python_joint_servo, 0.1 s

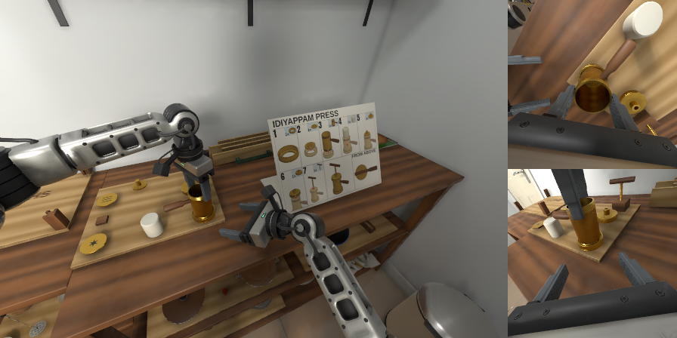R joints 15 0 -30 96 -129 57 -45, 447 111 54, 31 86 -40, 94 -34 0, 88. L joints 78 44 -79 92 -98 93 -165, 485 218 111, 0 -1 -100, 53 85 -1, 59. Torso joints 394. Base. Camera 126 12 481, 79 11 -61, 14 -99 0
right.servo_j([0.261, -0.003, -0.519, 1.672, -2.254, 0.997, -0.786])
right.gripper.move(0.088)
left.servo_j([1.369, 0.772, -1.377, 1.610, -1.709, 1.621, -2.880])
left.gripper.move(0.059)
torso.move(0.394)
base.move(0.000, 0.000, 0.000)

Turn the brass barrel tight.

left.servo_j([1.374, 0.770, -1.378, 1.607, -1.711, 1.628, -2.885])
left.gripper.move(0.049)
